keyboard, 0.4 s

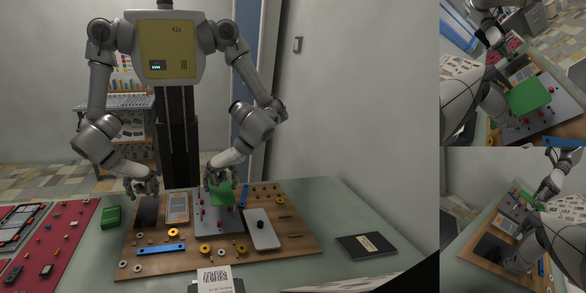R -246 464 566, 2 100 0, 100 -2 9, 33, tips 13 16 134, 16 85 136, 6 47 80, -11 43 71. L 3 429 569, -1 100 0, 98 1 21, 46, tips 12 -8 134, 17 -92 136, 7 -48 68, -11 -46 60. Base. Camera 544, 0 45 89, 100 -1 0

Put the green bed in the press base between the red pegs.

R> x1 L> a12 f45 w3 x15
